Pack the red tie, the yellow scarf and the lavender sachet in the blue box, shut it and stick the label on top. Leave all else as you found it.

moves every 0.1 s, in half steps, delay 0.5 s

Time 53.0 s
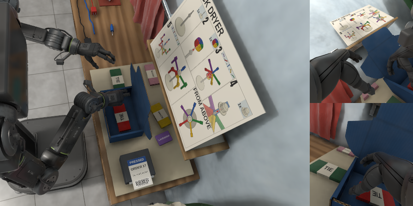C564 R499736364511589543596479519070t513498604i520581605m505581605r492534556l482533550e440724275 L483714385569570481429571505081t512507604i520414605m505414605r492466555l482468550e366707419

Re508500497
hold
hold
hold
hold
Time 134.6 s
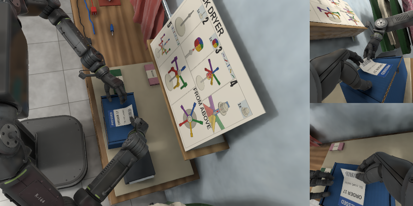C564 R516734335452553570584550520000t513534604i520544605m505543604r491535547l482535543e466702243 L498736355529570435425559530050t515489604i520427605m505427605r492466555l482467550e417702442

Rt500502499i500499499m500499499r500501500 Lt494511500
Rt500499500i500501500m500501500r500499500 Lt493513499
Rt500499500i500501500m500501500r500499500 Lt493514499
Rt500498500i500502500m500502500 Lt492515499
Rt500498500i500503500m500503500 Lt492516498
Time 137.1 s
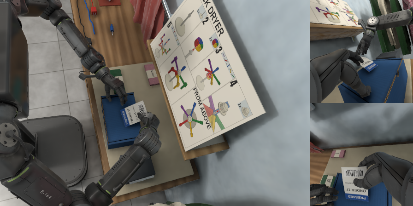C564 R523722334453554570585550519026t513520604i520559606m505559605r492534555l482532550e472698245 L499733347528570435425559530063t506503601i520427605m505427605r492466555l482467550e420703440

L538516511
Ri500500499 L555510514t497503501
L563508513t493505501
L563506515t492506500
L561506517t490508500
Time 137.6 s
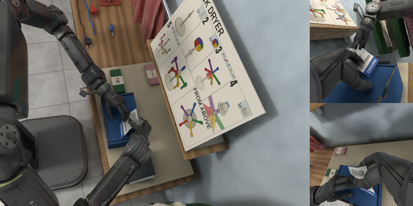C564 R516717327453553570585550519026t513520604i520559606m505559605r492534555l482532550e467694236 L502736335528570435425559530052t516491604i520427605m505427605r492466555l482467550e427710429

L561506517t486509500
L559506518t484509499
L542506514t482510499
L523508509t481510499
Lt479510498
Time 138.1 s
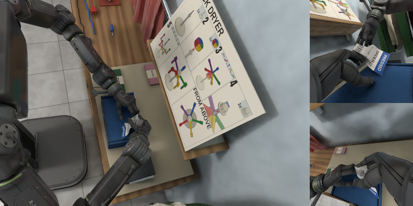C564 R516717327452553570584550520026t513520604i520559605m505559605r492534555l482532550e467695236 L514736338528570434425558530050t523490605i520427605m505427605r492466555l482467550e436706429

Lt478509498
Lt476509498
Ri500500501 Lt475509497
Lt473509497
R502500502 Lt472509496
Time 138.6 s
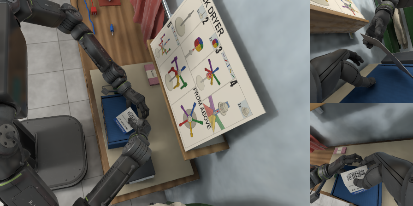C564 R516717327452553570584550520026t513520604i520559605m505559605r492534555l482532550e467695236 L521736339527570434424558530053t523492605i520427605m505427605r492466555l482467550e442703428

R503500504 Lt474510496
Lt473510496
Lt473510495
hold
R502500502i500500499 Lt474510495
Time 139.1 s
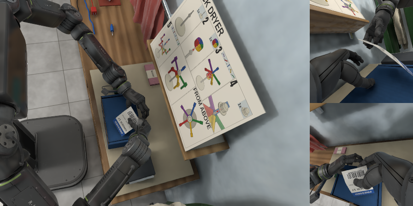C564 R516717327452553570584550520026t513520604i520559606m505559605r492534555l482532550e467695236 L521735339527570434424558530053t521493605i520427605m505427605r492466555l482467550e442703428

Lt476510495
L504510512
L501498518501498496500t478513495
L494488529502492498500t483515496
L483486547504478497500t487514496
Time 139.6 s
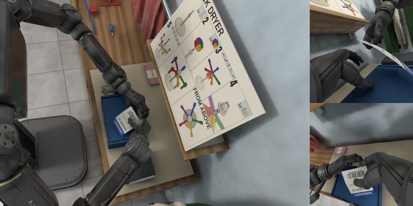C564 R516717327452553570584550520026t513520604i520558606m505559605r492534555l482532550e467695236 L521735339528570434424558530051t515490604i520427605m505427605r492466555l482467550e442703428

R494498503498502500500 L471488565504468497500t492513496
R487498508496508499500 L462490574504462497500t496510497
R481500511496514499500 L460492572504458497500t500507499e397538499
R482500513493518497500 L458492561504458499500t503505500e399538486
R482500515494520499500 L458492546504458499500t511496504e403540470
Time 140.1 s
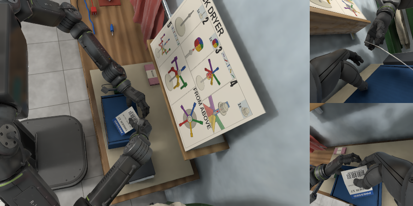C564 R517717327452553570584550520026t513520604i520559605m505559605r492534555l482532550e468695236 L521733343531571437423558527054t500494602i520427605m505427605r492466555l482467550e438704430

R482500515494520499500i500500501 L456494529504458499500t513492505e408544451
R480500515494520499500 L456496516504456497500t511491504e412546434
R480502515493520497500 L452496507504456497500e416544419
R480502515493520497500 L452494501504458499500t503497500e416538411
R480500515494518499500 L451494499502458500500e420530405
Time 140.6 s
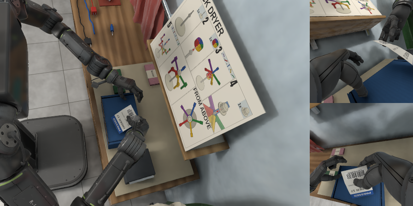C564 R514718330460556572586550509026t513520604i520559605m505559605r492534555l482532550e466695236 L513732357549572451419558504064t501504601i520427605m505427605r492466555l482467550e416713429

R480498515494518499500e502510514 L451496497502458500500e423522400
R480500515494518499500e506508513 L451496497504456499500e427514399
R484500514494518499500i500499499e508504511 L455496498504460499500
R489498510496512499500 L470496500502474500500
hold
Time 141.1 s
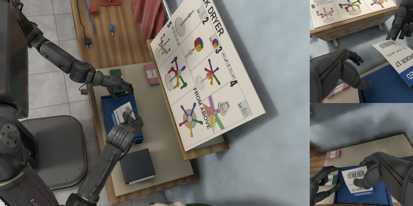C564 R510718333472560575587549493026t513520604i520559606m505559605r492534555l482532550e465698238 L504731359562573470421558480055t512494605i520427605m505427605r492466555l482467550e398721412

R496500503
Ri500501500
hold
hold
hold
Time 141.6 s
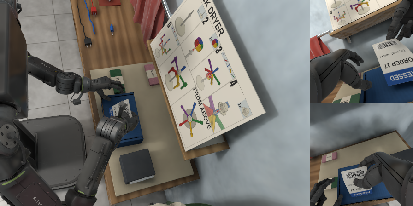C564 R508718335481563575586547482025t513520604i520558605m505559605r492534555l482532550e466700240 L496730359567573487429559462055t512494604i520427605m505427605r492466555l482467550e386723396

R496498501
L498498500
R496498501
hold
hold
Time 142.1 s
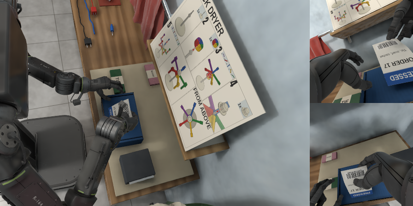C564 R508718335481563575586548482026t513520604i520558605m505559605r492534555l482532550e466700240 L496730359567573487429559462055t512494604i520427605m505427605r492466555l482467550e386723396

R496508503494500499500i500501501
R496518503488502498500e513496506
R499526504485502496500e521490505
R505528505489502495500e522484501
R511534505i499499500e518484499
R517536504e512490502 L499500496
R519540503498500500500 L503502465e523506489
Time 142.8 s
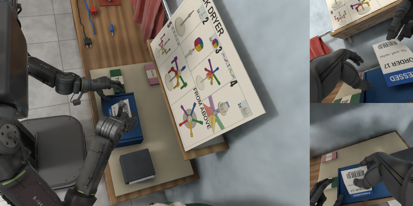C564 R507719335481565574586547481026t513520604i520559606m505559605r492534555l482532550e466700241 L496730359567573487429559462055t512494604i520427605m505427605r492466555l482467550e386723396

R519540503i500499499 L509508434e544512482
R517540504 L511514426e554512480
R515540504i501500499 L509522438e541510478
R507528503 L509528464e526506484
Ri501501500 L510530486e517502491
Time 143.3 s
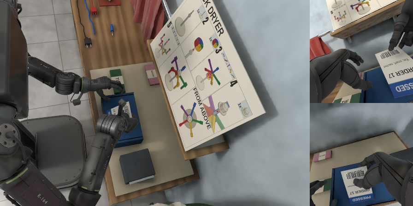C564 R510727336483570570587544477026t513520604i519559606m505559605r492534555l482532550e470697241 L496730358567573487429559462055t512494604i520427605m505427605r492466555l482467550e387723395

R498502500 L520520501500500500500e520502499
L531514508
L542510510t498505500
L542508512t497507500
Ri500500501 L530508510t496508500
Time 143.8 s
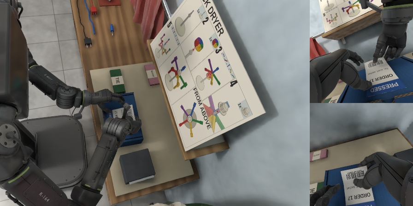C564 R513735337483570569587544477026t513520604i520558605m505559605r492534555l482532550e469699243 L499735346567573488429559462052t513492604i520427605m505427605r492466555l482467550e395725391

Lt495510500
Lt494510500
Lt493511500
Ri499499500 Lt493512500
Lt492513500
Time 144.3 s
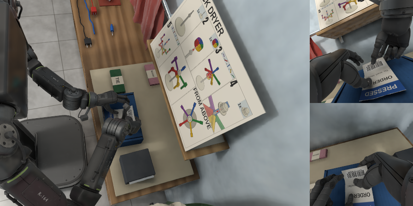C564 R513735337483570569587544477026t513520604i520559605m505559605r492534555l482532550e469699243 L505736347567573487428559462049t516488604i520427605m505427605r492466555l482467550e401726391

Lt491514499
R501500504i500499499 Lt491515499
R503500504 Lt490516498
Lt490517498
Ri500501500
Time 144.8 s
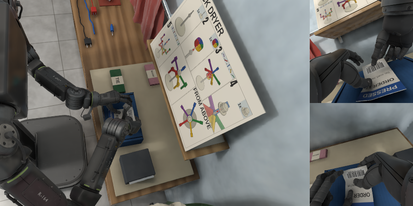C564 R513735337483570569587544477026t513520604i520559606m505559605r492534555l482532550e469699243 L506736347567573487428559462049t516489604i520427605m505427605r492466555l482467550e401726391

Lt489518497
Lt488519497
hold
R507500503 Lt488519496
R517500506 Lt487520496
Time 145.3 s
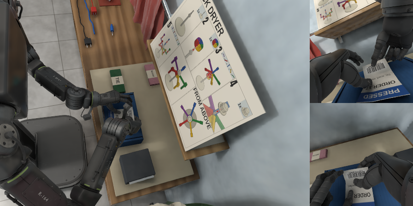C564 R513735337483570569587544477025t513520604i520558605m505558605r492534555l482532550e469699243 L506735347567573487429559462050t515490605i520427605m505427605r492466555l482467550e401726391

R527498508
R534498509 Lt487519496
R536498511 Lt487519495
R536498509
R533496507
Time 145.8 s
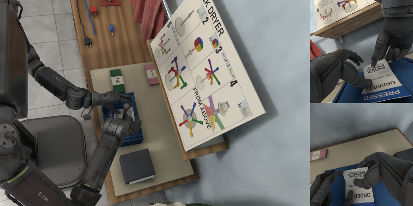C564 R514735337483570569587544477026t513520604i520559605m505558605r492534555l482532550e470699244 L507735347567573487429559462051t515491605i520427605m505427605r492466555l482467550e402726391

R533492501 Lt487518496
R530484486 Lt487514496
R531470461 Lt487512497
R521458436 L508512503t486514497
R506450418 L526510500t486514497
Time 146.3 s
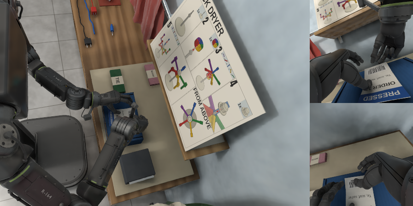C564 R522735339483570569587544477026t513520604i520559605m505558605r492534555l482532550e474699247 L507735347567573487429559462052t514492604i520427605m505427605r492466555l482467550e402726391

R495448410 L542510500t487511497
R490448404 L556514498
R493458422 L562516497t493508499
R498476456 L562516495
R500492486 L550514499t497513500
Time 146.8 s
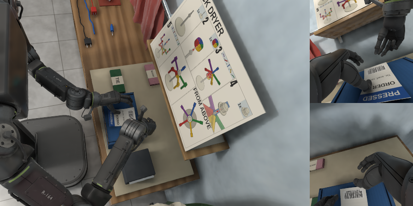C564 R528729331483570569587544477026t513520604i520559605m505558605r492534555l482532550e474693241 L507735346567573487429558462053t513493602i520427605m505427605r492466555l482467550e403726390

L535514501t498511500
Lt501511501
Lt502514501
Lt503512501
Lt504514500
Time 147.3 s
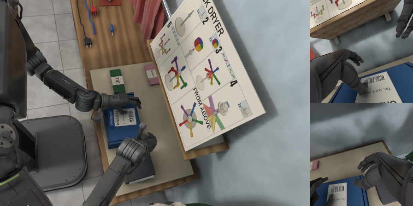C564 R526720315483570569587544477026t513520604i520559605m505559605r492534555l482532550e468684229 L518735345566574488428558462053t503492600i520427605m505427605r492466555l482467550e412726386

Lt505513500
L503514504t506515500
R502500500 Lt507515501
Re502492498 Lt507514500
Lt507516500
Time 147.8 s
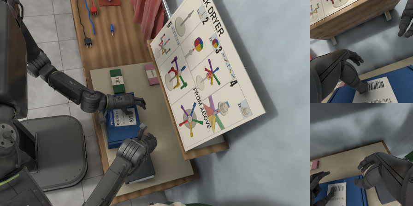C564 R526720315483570569587544477026t513520604i520559605m505559605r492534555l482532550e468684229 L521735345566574488428558462051t506491601i520427605m505427605r492466555l482467550e414726386

Lt507514500
R500502500 Lt506516500
Lt505514500
R498496500500498498500t500496500i500504500m500504500 L501510496t504516500
R482478505496492488500t500491500i500509500m500509500 L506510473t503514500e512500484
